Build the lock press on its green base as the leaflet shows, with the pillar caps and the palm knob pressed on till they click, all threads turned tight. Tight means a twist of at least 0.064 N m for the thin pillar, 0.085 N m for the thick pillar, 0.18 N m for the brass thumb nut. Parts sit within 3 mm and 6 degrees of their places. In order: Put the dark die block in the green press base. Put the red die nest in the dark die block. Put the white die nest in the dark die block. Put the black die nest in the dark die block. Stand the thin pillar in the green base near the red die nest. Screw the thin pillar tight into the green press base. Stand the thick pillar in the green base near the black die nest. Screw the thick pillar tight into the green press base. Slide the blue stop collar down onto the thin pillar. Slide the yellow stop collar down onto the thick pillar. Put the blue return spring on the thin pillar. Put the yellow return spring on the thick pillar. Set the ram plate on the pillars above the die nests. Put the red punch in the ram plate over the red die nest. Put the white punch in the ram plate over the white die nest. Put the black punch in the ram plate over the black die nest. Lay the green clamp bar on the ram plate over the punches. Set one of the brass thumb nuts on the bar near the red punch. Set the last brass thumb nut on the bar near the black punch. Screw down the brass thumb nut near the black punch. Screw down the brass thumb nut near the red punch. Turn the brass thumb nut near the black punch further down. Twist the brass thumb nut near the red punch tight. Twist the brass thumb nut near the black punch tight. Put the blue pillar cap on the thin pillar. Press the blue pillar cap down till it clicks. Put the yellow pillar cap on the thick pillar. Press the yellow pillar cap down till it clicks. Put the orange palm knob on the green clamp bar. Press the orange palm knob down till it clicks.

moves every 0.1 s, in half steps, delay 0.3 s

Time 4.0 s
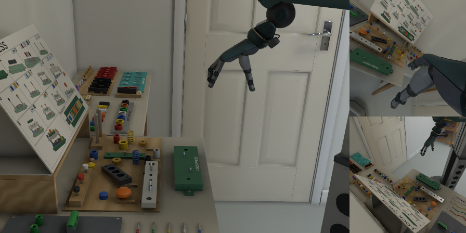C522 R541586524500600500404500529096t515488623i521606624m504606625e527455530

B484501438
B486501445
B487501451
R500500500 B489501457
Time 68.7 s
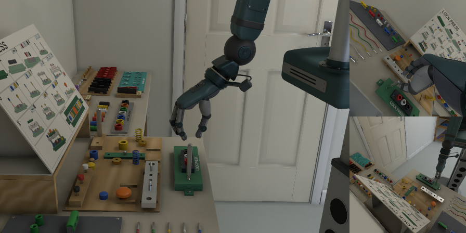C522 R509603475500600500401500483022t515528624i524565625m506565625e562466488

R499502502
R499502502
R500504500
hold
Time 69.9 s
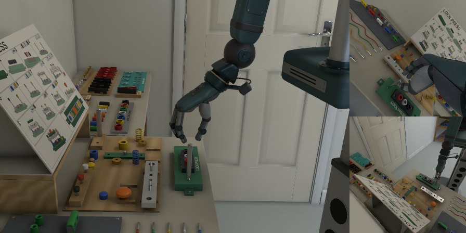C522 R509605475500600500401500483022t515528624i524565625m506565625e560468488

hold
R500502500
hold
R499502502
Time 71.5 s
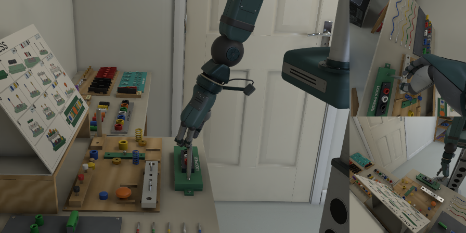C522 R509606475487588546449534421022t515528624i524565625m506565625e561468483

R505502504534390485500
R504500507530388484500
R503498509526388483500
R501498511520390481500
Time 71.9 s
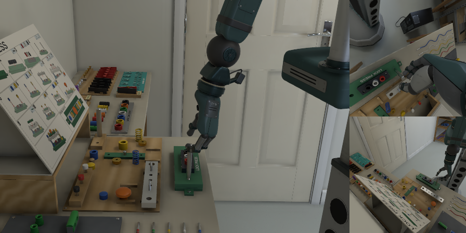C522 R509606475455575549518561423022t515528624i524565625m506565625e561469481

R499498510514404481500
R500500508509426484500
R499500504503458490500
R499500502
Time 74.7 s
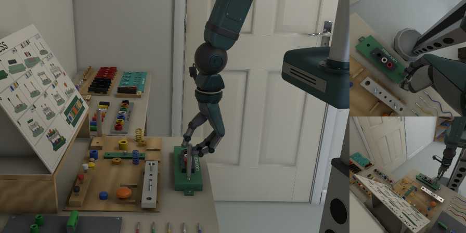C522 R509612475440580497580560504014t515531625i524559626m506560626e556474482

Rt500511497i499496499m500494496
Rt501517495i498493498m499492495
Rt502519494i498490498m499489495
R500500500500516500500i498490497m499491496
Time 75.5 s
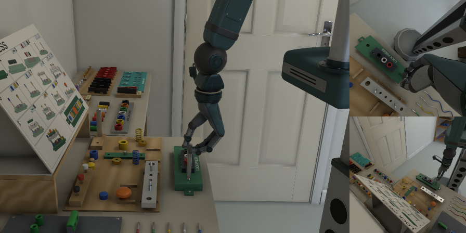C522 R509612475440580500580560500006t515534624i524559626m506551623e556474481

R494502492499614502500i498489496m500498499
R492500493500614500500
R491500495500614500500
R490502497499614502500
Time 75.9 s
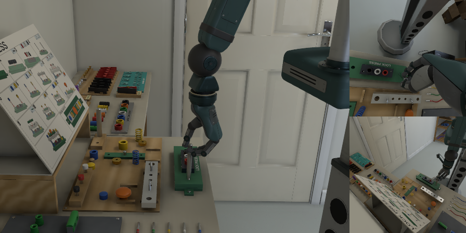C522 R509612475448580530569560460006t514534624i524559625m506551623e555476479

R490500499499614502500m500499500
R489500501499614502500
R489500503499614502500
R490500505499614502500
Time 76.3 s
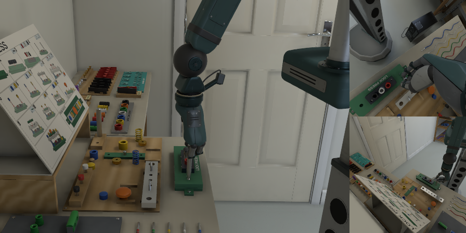C522 R508612475494580560509560421005t514534624i525558625m506551623e552479479

R492500506500614500500t505517494i497489496
R493500508500614500500
R495500509500614500500t506517494m500500501
R497500510499614502500
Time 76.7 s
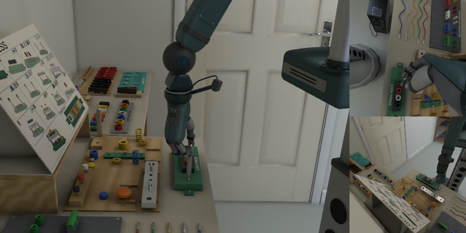C522 R508612475540580545447560440005t513534624i525558625m506551623e550481482

R499500510500614500500
R501500511500614500500
R503500509500614500500
R504500507500614500500
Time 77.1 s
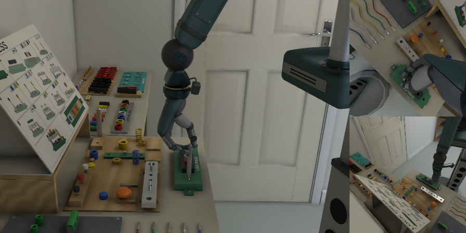C522 R508612475560580501420560498005t514534624i524558625m506551624e550481487

R506500508500614500500
R507500506500614500500
R510500503501614498500t506517494i497488495m501501500
R510500501501614498500
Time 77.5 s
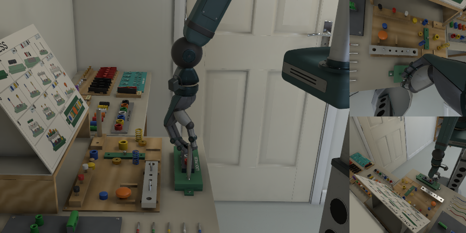C522 R508612476541580456445560558005t514534624i524558625m506551624e551478490

R509500498500614500500
R509500497500614500500
R507500496500614500500
R506500495501604498500
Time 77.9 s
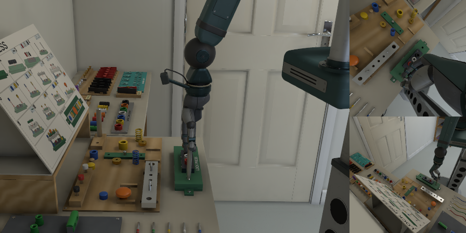C522 R509612476496580440506560580006t514534624i525558625m506551624e554475489

R506500495501586498500
R503500497500558500500t507517494m500501501
R502500501500528500500
hold
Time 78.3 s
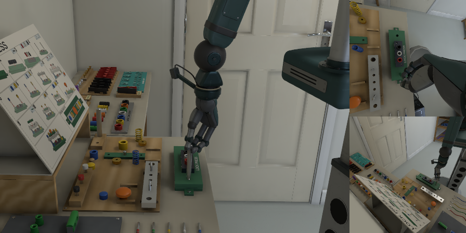C522 R509612475454580462561560551006t514535624i525559625m506552624e555473485

Ri496486494
hold
Rt504509498i498493498
Rt500501500i501500500m500501500
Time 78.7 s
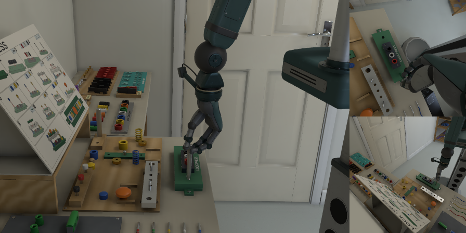C522 R509612475445580475573560533006t514535624i525559625m506552624e556474484

Rt500498500i501502500m500503500
Rt500496500i500504500m500505500
Rt501494500i500507500m500513501
Rt501494500i499506500m501515502
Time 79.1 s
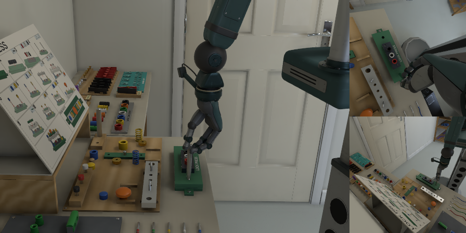C522 R509612475446580475573560533007t514533624i524559625m506551624e556474484

Rt501497500i499503500m501515502
Rt500501500m501507501
Ri500499500m501500500
Rt500501500m500497500
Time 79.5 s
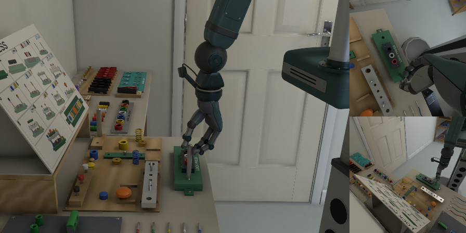C522 R509612475445580475573560533017t515529624i525564625m505558624e556474484

R499500502500484500500
R497500503500458500500
R496500507500430500500m500499500
R493500508500406500500
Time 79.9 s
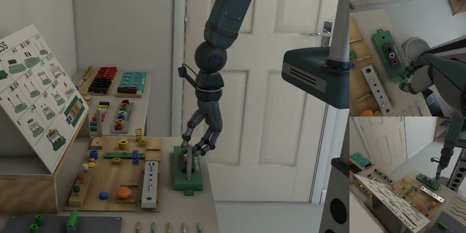C522 R509612476446580475572560534023t515528624i524565625m507567625e556474484

R491500508500392500500
R488500505500386500500
R489500501499386502500
R488500499499386502500
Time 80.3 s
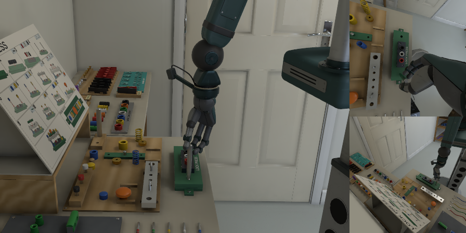C522 R509613476468580450544560567022t515528624i524565625m507565625e555474487

R490500497500386500500
R489500495500386500500
R490498493500386500500
R492500491500386500500
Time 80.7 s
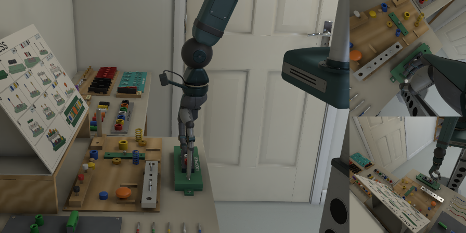C522 R508613476515580442480560577022t515528624i524565625m507565625e553476490

R497500491500386500500
R497500489500386500500
R500500487499386502500
R501500488500386500500
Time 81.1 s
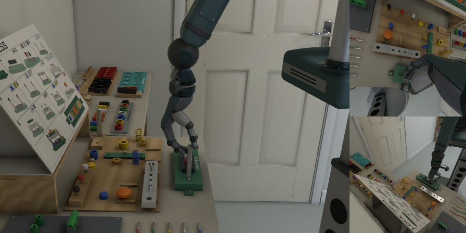C522 R508613475554580472430560537022t515528624i524565625m507565625e550479489

R505498489500386500500
R505498491500386500500
R509500492500386500500
R510500493500388500500
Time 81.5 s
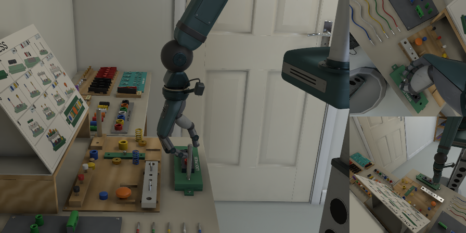C522 R508613475557580521425560473022t515528624i524565625m507565625e549482485

R512500495500386500500
R511500497500386500500
R513500500500386500500
R512500503500388500500
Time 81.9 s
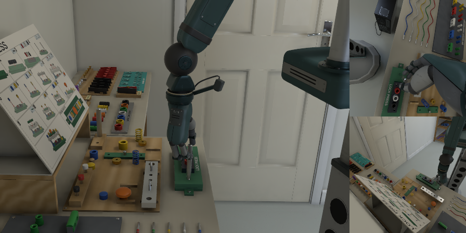C522 R508613474523580556469560426022t515528624i524565625m507565625e551481481

R513500506500386500500
R510498507500386500500
R508498509500386500500
R505500510500386500500
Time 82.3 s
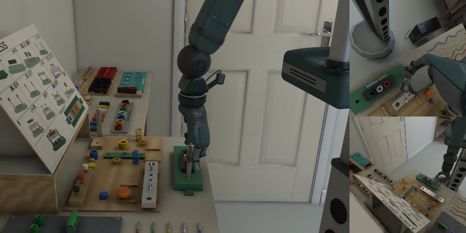C522 R509613474480580557526560425022t515528624i524565625m507565625e553478479

R505500512500396500500
R503500509501414498500
R500500506500442500500
R499500502500474500500
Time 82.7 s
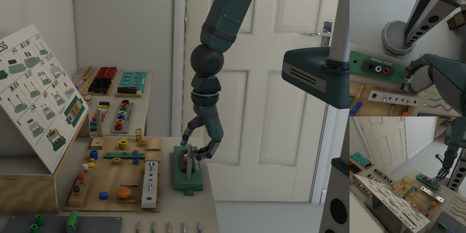C522 R509613475442580518576560476022t515528624i524565625m507565625e555475480

hold
R500500500500500500500
R500500500
hold
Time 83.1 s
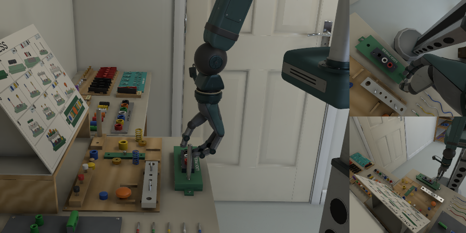C522 R509613475440580497580560503022t515528624i524565625m507565625e556474482

Rt500504500i500495500m500495500
hold
Rt500504500i500495500m500495500
Rt500504500i500495500m500500499
Rt500499500i500495500m500500499
Ri500495500
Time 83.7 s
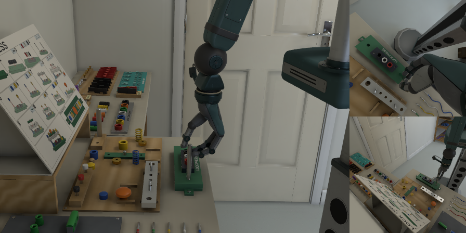C522 R509613475440580497580560503017t515531624i524562625m507562626e556474482

Rt501506498i499498499m500496499
Rt501512497i498496498m500494499
R501500498500514500500t501511498
R499500496500540500500t501511497i499496498m499494498
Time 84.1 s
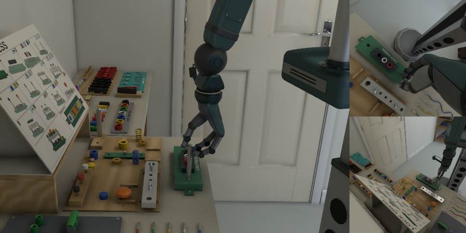C522 R509613475440580498580560503014t515530624i525557626m507562625e556474482

R498500493500570500500t501513496i499495498m499493497
R495500490500596500500
R495500490500608500500t501513496m500493497
R493500490499614502500t501512496
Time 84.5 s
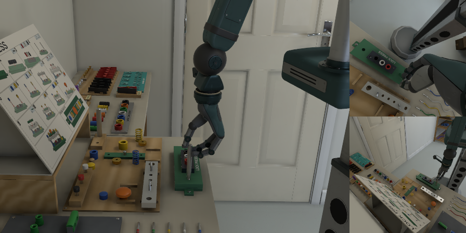C522 R509613475440580505580560493012t515532624i523557625m507561625e556474481

R490500491499614502500
R489500495499614502500
R488500497499614502500t501513496i499494498m500493497
R488500499499614502500
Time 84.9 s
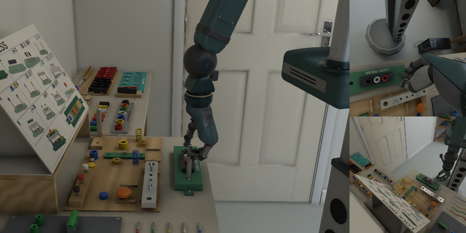C522 R509613475465580549547560435011t515533624i524557625m506561625e554477479

R487500502500612500500t500512496i499495498
R489500503500614500500m500494498
R490500505500614500500
R491500508499614502500m500495498
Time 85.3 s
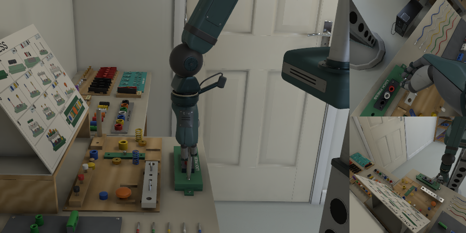C522 R508613475512580559484560422010t515533624i524557625m506560625e552480480

R493500510499614502500t501513496m500494498
R495500511500612500500
R499500512500612500500t502514495i498494498
R500500513500614500500t502515495
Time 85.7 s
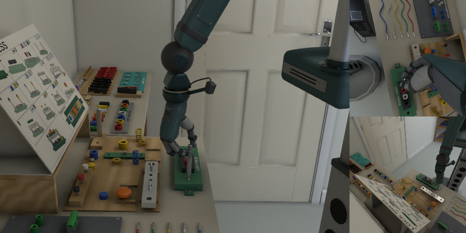C522 R508613475548580536436560452010t515533624i524557625m506560625e550482483

R503500511500614500500t502517494i498493498m500493497
R505500510501614498500
R507500510501614498500
R508500507501614498500t501517494
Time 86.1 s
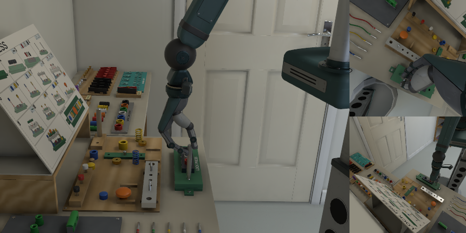C522 R508613475557580482423560523010t515533624i524557625m506559625e550480488

R511500505500612500500
R512500503500612500500
R512500501501614498500
R511500499499614498500
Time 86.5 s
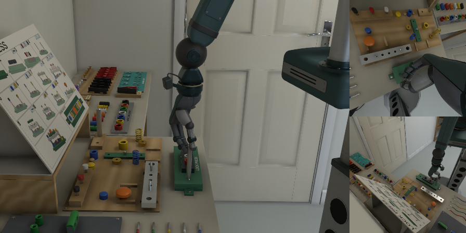C522 R508613476531580449458560568010t515533624i524557625m506560625e552477490

R511500497501614498500
R510500495500614500500
R509500492500604500500
R506500493500586500500
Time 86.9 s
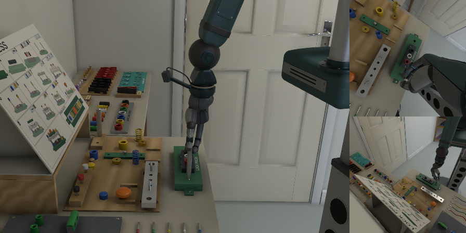C522 R509613476477580444530560574010t515533624i524557625m506559625e554474489

R504500495500558500500t502514495i498494497m500494497
R502500499500528500500t502513496i499495498m500495498
hold
hold
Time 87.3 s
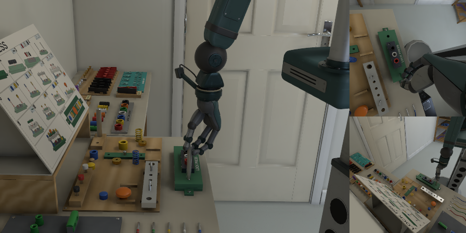C522 R509613475447580472570560538010t515533624i524557625m506559625e555474485

hold
Rt501509498i499498499m501497499
Rt500501500i499503500m501502500
Rt500496500i500507500m501506500
Rt500495500i500508500m500506500
Rt500495500i500507501m500507501
R500498500i500503501m500502501
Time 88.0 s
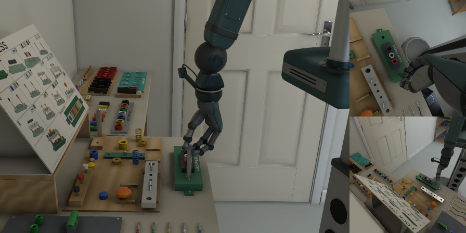C522 R509613475445580475573560533012t515533624i524559625m506560625e556474484

Rt500499500
Ri500499500
hold
R500500500500494500500
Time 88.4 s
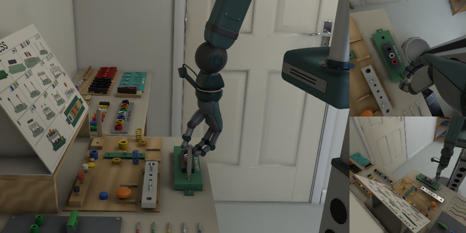C522 R509613476445580475573560533024t515528624i524567626m506566625e556474484

R499500502500472500500
R496500505500444500500
R493500508500416500500
R491500508500398500500
R490500505500388500500
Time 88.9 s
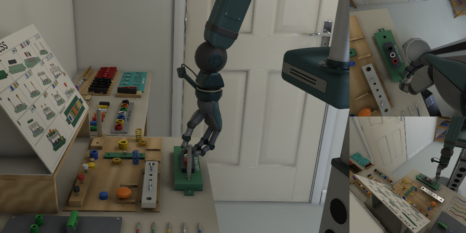C522 R509613475447580471570560539023t515528624i524566626m506566626e556474484

R490500505500386500500
R489500503500386500500
R488500499500386500500
R489500495499386502500
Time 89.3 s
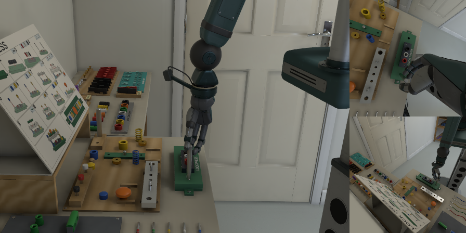C522 R509613476478580444529560574023t515528624i524566626m506566626e554474488

R492500493499386502500
R492500491500386500500
R495500490500386500500
R495498490500386500500
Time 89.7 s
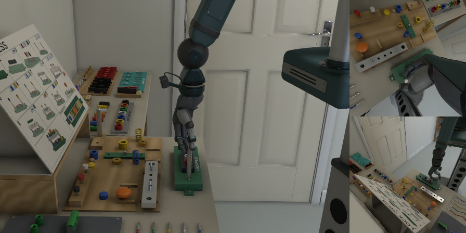C522 R508613476527580446465560571023t515528624i524566626m506566626e552477490

R497500489500386500500
R501500488500386500500
R503500488500386500500
R505500489500386500500
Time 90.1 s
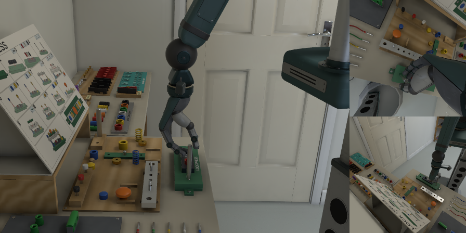C522 R508613475558580484423560522023t515528624i524566626m506566626e550480488

R507500490500386500500
R510500493500388500500
R512498495500386500500
R511498497500386500500
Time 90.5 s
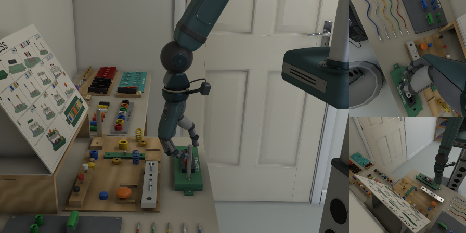C522 R508613475551580532433560458023t515528624i524566626m506566626e549482484

R513500500500386500500
R512500501500386500500
R512500503500386500500
R511500505500386500500
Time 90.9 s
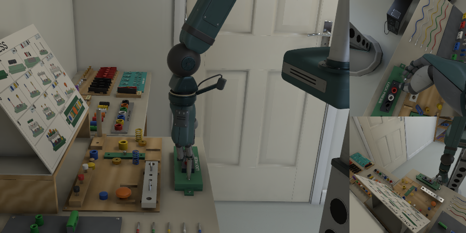C522 R508613474517580558478560423023t515528624i524566626m506566626e551480480

R510500509500386500500
R507500510500386500500
R505498512500390500500
R503500509501406498500
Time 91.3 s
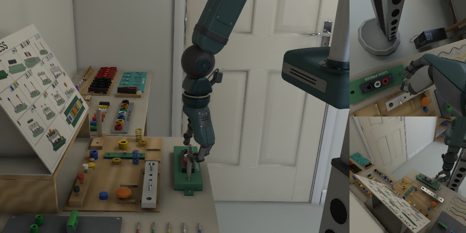C522 R509613475463580548548560436023t515528624i524566626m506566626e554477478

R502500507500426500500
R501500504500458500500
hold
R500500500500498500500
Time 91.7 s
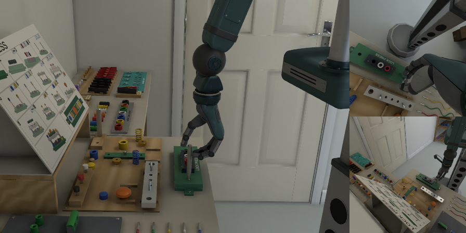C522 R509613475441580509579560488023t515528624i524566626m506566626e556475481

hold
hold
Rt500504500i500494500m500494500
hold
